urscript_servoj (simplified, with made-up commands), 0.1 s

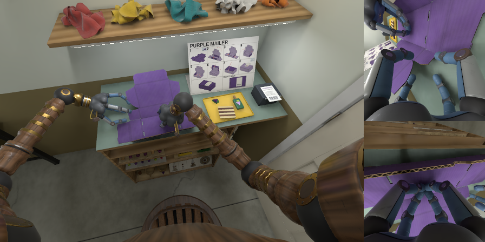R joints 43 21 -77 115 23 -92 -7, 604 20 879, 31 31 -90, 55 72 43, 2, tips 0 -8 174, 11 2 176, -1 14 177, -13 2 177. L joints 66 54 -90 83 108 -72 -26, 672 235 912, 2 -81 -58, -83 31 -46, 80, tips 0 49 179, 50 0 179, -1 -50 179, -49 0 178. Torso joints 412. Base. Head -7 57. Camera 103 -7 1643, 54 -7 -84, -13 -99 0
right: servoj([0.7468, 0.3650, -1.3446, 2.0073, 0.4045, -1.6065, -0.1286])
right: rq_move(252)
right: set_thumb([0.000, -0.008, 0.174])
right: set_index([0.011, 0.002, 0.176])
right: set_middle([-0.001, 0.014, 0.177])
right: set_ring([-0.013, 0.002, 0.177])
left: servoj([1.1597, 0.9507, -1.5685, 1.4555, 1.8900, -1.2574, -0.4542])
left: rq_move(151)
left: set_thumb([0.000, 0.049, 0.179])
left: set_index([0.050, 0.000, 0.179])
left: set_middle([-0.001, -0.050, 0.179])
left: set_ring([-0.049, 0.000, 0.178])
set_torso([0.412])
set_base([0.000, 0.000, 0.0000])
set_head([-0.1279, 0.9983])

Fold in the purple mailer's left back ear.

right: servoj([0.7443, 0.3643, -1.3468, 1.9960, 0.3990, -1.5974, -0.1295])
right: rq_move(255)
right: set_thumb([0.000, -0.010, 0.176])
right: set_index([0.007, 0.000, 0.174])
right: set_middle([0.000, 0.008, 0.174])
right: set_ring([-0.008, 0.000, 0.175])
left: servoj([1.1699, 0.9649, -1.5927, 1.4931, 1.8601, -1.2452, -0.5120])
left: set_index([0.049, 0.000, 0.179])
left: set_middle([0.000, -0.049, 0.179])
left: set_ring([-0.049, 0.001, 0.179])
set_torso([0.411])
